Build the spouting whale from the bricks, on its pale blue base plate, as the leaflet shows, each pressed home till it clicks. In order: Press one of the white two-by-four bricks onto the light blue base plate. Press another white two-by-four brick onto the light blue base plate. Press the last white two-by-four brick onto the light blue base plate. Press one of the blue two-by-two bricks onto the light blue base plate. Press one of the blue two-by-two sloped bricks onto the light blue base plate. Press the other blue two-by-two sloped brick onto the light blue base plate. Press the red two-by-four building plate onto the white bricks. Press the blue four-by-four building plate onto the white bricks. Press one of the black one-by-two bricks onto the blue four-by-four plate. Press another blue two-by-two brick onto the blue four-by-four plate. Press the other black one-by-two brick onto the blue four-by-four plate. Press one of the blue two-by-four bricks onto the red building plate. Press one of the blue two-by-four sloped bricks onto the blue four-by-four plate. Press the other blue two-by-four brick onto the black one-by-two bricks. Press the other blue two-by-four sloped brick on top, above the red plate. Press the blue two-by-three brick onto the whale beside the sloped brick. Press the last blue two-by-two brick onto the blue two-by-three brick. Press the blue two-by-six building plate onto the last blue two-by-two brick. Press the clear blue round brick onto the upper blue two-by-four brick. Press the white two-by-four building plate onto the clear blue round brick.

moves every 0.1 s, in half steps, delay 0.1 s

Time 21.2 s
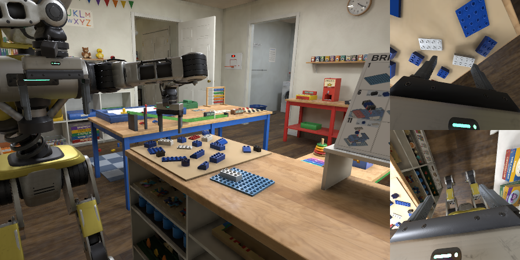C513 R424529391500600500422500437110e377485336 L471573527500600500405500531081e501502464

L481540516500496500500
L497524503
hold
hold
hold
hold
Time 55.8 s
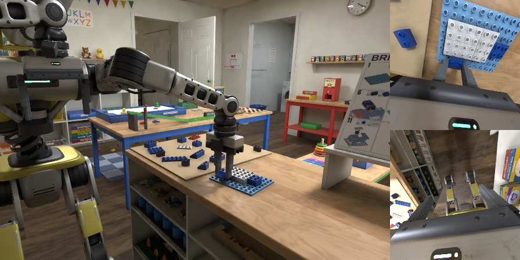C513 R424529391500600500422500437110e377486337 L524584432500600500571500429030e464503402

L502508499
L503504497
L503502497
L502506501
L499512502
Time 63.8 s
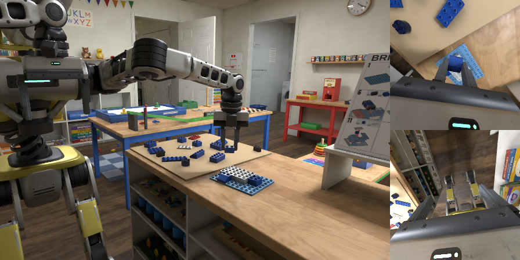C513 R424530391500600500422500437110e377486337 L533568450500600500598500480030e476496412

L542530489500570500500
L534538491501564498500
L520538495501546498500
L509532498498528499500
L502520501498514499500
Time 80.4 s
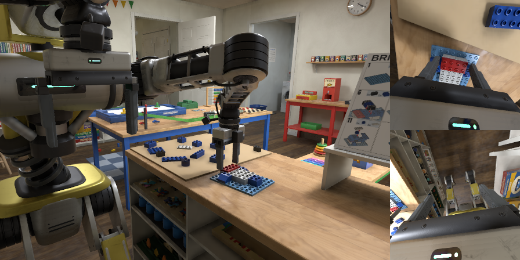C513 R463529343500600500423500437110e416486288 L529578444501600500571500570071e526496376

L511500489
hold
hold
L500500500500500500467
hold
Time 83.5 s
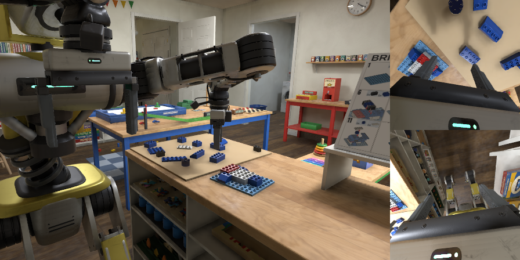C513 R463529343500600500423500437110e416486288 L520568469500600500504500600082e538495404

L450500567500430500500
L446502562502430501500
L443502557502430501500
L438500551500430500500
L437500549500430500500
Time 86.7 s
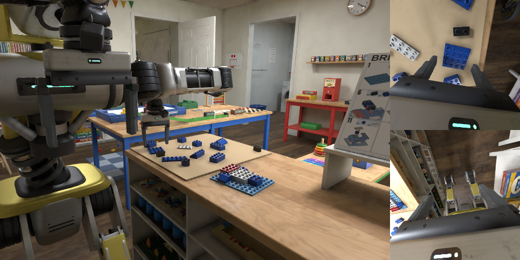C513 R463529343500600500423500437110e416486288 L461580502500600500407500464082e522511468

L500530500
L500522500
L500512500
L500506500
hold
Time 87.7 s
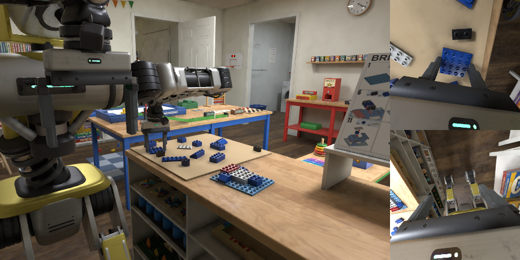C513 R463529343500600500422500437110e416486288 L461586502500600500407500464063e522512468

L500500500500500500490
L500500500500500500490
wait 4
L500468500
L504436499
L533424493500496500500
L566434485500492500500
L601454478500490500500
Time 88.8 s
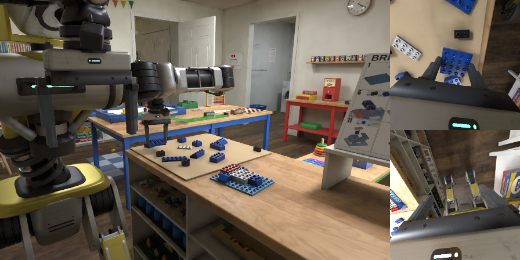C513 R463529343500600500422500437110e416486288 L466574501500600500408500462063e528508461

L622474471498488499500
L631488461498486499500
L629496453500486500500
L622498440500486500500
L615498428501484498500
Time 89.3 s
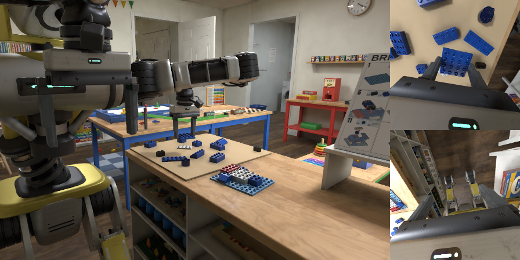C513 R463529343500600500423500437110e416486289 L498569491499600500413500451063e539499429

L608498416501484498500e501486368
L601498405498484499500e491496369
L591498396498484499500e476492367
L580500389500484500500
L568502382500484500500
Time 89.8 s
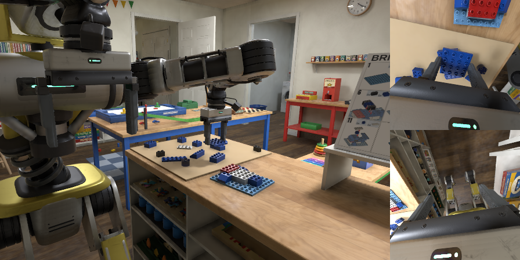C513 R463529343500600500423500437110e416486289 L525568466500600500421500439063e534496393

L557506377498486499500
L547518382499488498500
L539534397498490499500
L525544430498492499500
L513542466
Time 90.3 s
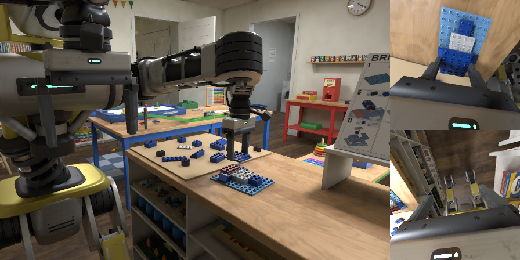C513 R463529343500600500422500437110e416486289 L538574436500600500428500431063e520499368

L505526491
hold
L500500500
hold
L500502500
L500510500
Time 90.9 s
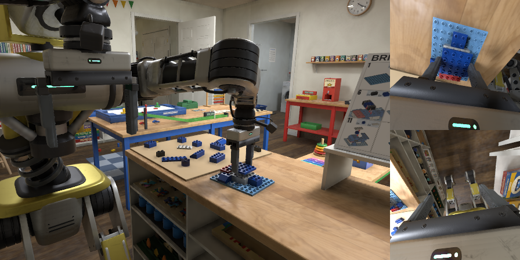C513 R463529343500600500423500437110e416486288 L539578434500600500429500430063e520501368

L500516500
L500514500
L500508500
L499504502
hold
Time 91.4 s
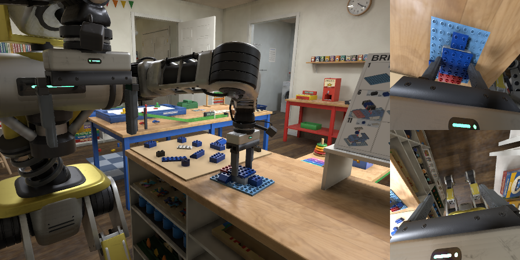C513 R463529343500600500422500437110e416486288 L539581434500600500429500430063e520502368

L503502505
hold
L500502500
L497502497
L499506498
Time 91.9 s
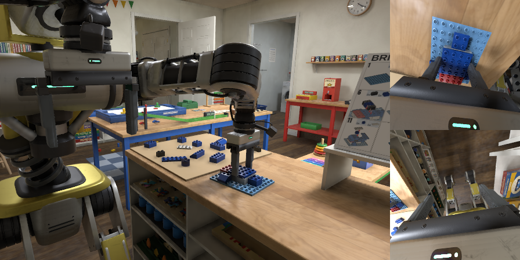C513 R463529343500600500423500437110e416486288 L539581434500600500429500430063e521503368

L500512500
L500520500
L500526500
L500530500
L500530500
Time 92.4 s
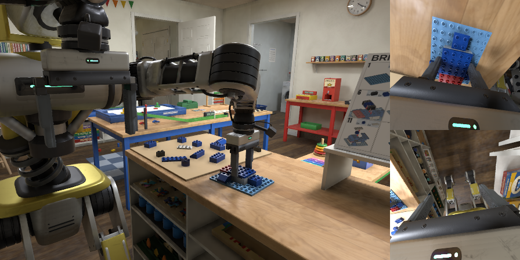C513 R462529343500600500423500437110e416486288 L539582434501600500429501430063e521503369

hold
hold
L500512500
L500502500
L500500500
L500498500499500502510
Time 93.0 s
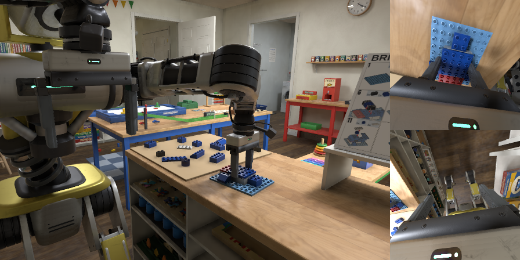C513 R463530343500600500422500437110e416486288 L539582434501600500429500430063e521503369

L500498500499500502508
hold
hold
L500498500
L500482500
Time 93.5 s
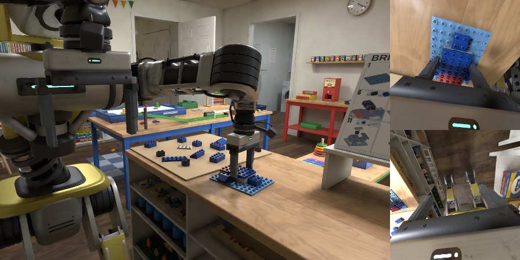C513 R463529343500600500422500437110e416486288 L539582434500600500429500430071e521503369

L500468500
L500476500
hold
hold
L500500500500500500467
hold
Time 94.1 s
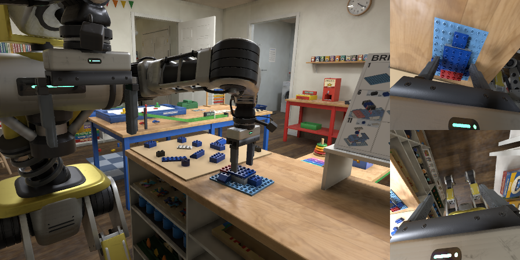C513 R463529343500600500423500437110e416486288 L539577434500600500429500430071e520501368

hold
hold
hold
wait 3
L500502500
L500506500
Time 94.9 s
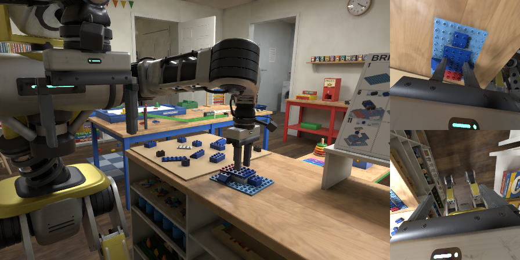C513 R463529343500600500423500437110e416486288 L539577434500600500429500430038e520501368

L500512500
L500518500
L500524500
L500532500
L500540500
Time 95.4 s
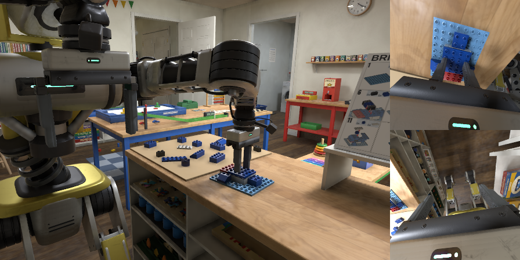C513 R462529342500600500423501437110e416486288 L539579434500600500429500430038e521502369

L500548500
L500552500
L504504501500500500500
L506506502
L504506501500500500500
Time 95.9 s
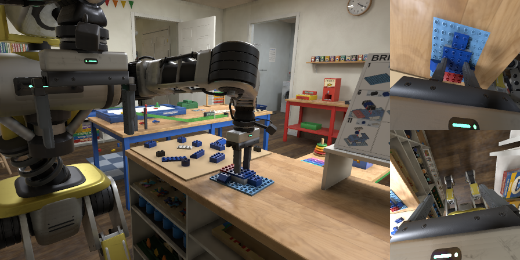C513 R463530343500600500422500437110e416486288 L540580434500600500429500430038e521502369

R498498499
hold
hold
L498504501
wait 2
L497498503
L494474513
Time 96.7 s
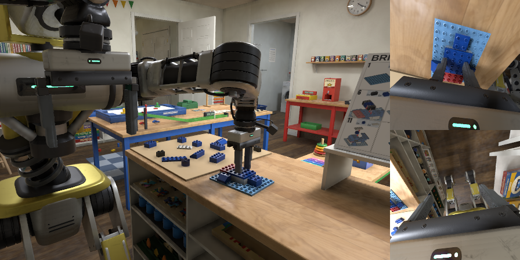C513 R463530343500600500422500437110e416486288 L540580434500600500429500430038e521502369

L490452530
L478450566500502500500
L466462601502504501512
L456478621500504500500
L450490623500506500500
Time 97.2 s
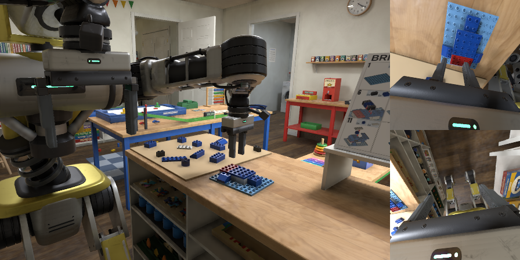C513 R463529343500600500423500437110e416486288 L534570451500600500428500431050e531498384

L435498615500506500500
L419500604502506501500
L404500592502506501500
L391500578500506500500
L382500559500504500500
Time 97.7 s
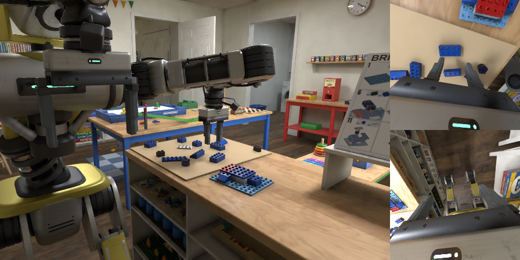C513 R463530343500600500423500437110e416486288 L513569479500600500424500435050e540500417

L375502540502504501500
L369506522502506501500
L369512508500506500500
L379526502499504502500
L396538500501504502500
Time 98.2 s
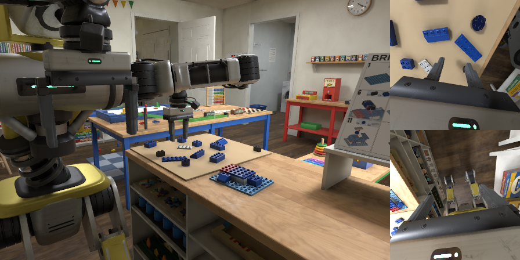C513 R463530343500600500423500437110e416486288 L479571487501600500421500438050e535504447

L435544501
L473542501
L494526500
hold
hold
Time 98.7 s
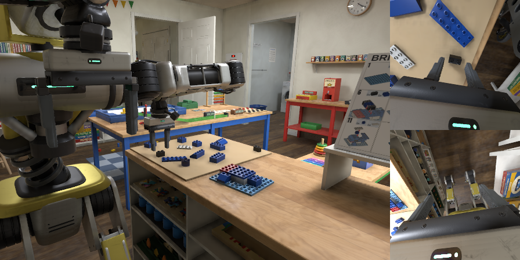C513 R463530343500600500422500437110e416486288 L467580487500600500420500440050e530507457

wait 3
L502500501
hold
hold
L500502500
L501512498
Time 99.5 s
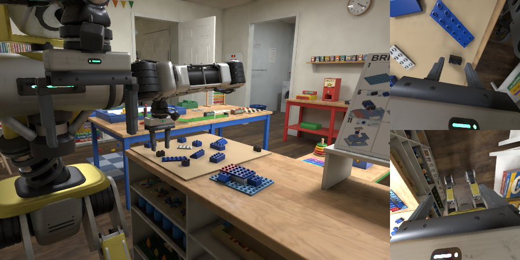C513 R463530343500600500423500437110e416486288 L468580487500600500420500439050e530507456

L501524498
L500526500
L500520500
L502512501
L500504500
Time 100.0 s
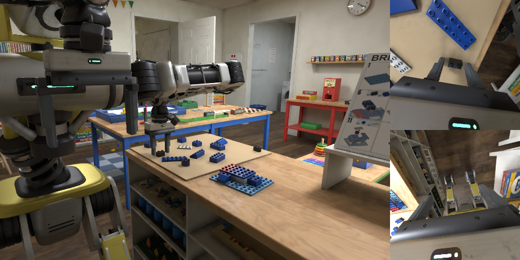C513 R463530343500600500423500437110e416486288 L468585487500600500420500439050e530507458

hold
L500500500500500500460
L500500500500500500460
L500500500500500500460
L500500500501500498490
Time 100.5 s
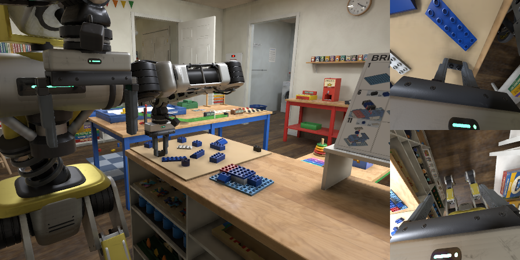C513 R463530343500600500423500437110e416486288 L468585487500600500420500439031e530507458

L500500500500500500490
L500500500500500500490
hold
hold
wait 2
L500472500
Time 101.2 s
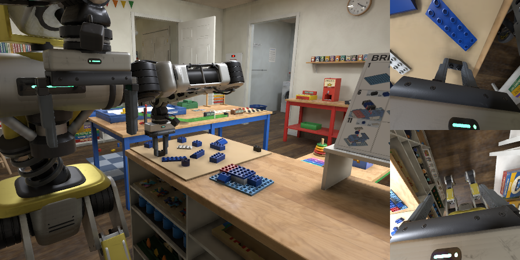C513 R463530343500600500422500437110e416486288 L468585487500600500420501440030e530507458

L504444499
L525432499500488500500
L552436500498474499500
L585452501498460499500
L610470499500452500500
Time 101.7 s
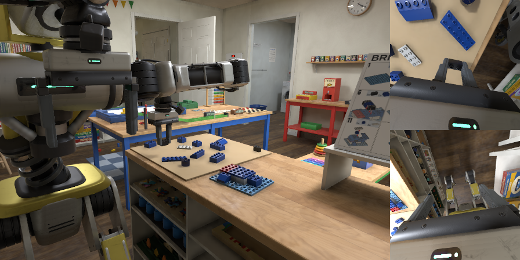C513 R463530343500600500422500437110e416486288 L475571487500600500429500430030e536504445

L623484497500444500500
L625492491500438500500
L621496473501434498500
L615496453501432498500
L604498431501432498500
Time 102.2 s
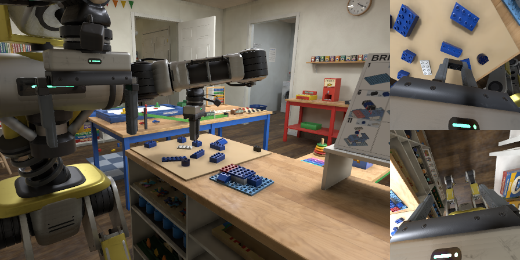C513 R463530343500600500423500437110e416486289 L508568483500600500476500403030e540499416

L589498417498430499500
L571498401498430499500
L553500390500432500500
L537504382501436498500
L527510379498442499500
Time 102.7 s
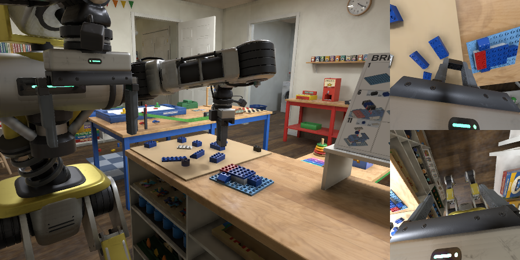C513 R463530343500600500423500437110e416486289 L528567458500600501537501407030e530498383

L523520388498450499500
L518532403500458500500
L511538437500470500500
L505536468498482499500
L503522490498490499500
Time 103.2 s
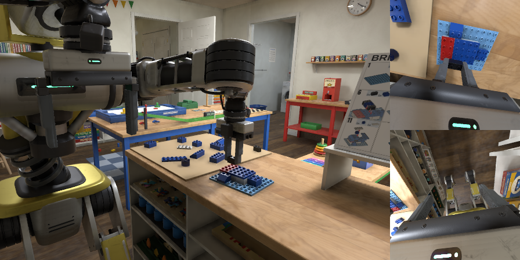C513 R463530343500600500422500437110e416486288 L532574434500600501568501427030e517502365

hold
hold
hold
L501506502
L501512502500502500500
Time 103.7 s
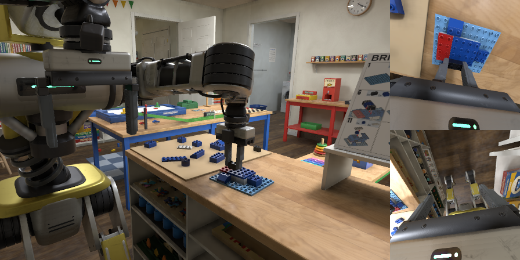C513 R463530343500600500423500437110e416486288 L532577433500600500571500429030e517503365

L500512500
L497508497
hold
L497502497
L499500502
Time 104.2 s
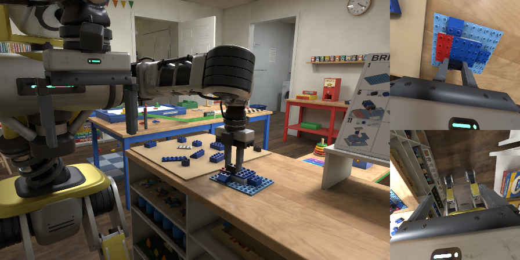C513 R463530343500600500422500437110e416486288 L532579433500600500570500429030e517504365

L503500503
L504500501
L501502496
L499506496
L498510499
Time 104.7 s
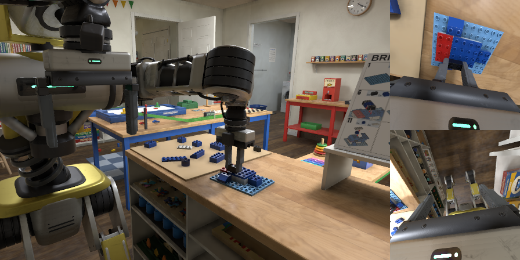C513 R463530343500600500422500437110e416486288 L532579433500600500570500429030e517504365

L498516501
L499520502
L499522502
L499526502
hold
hold
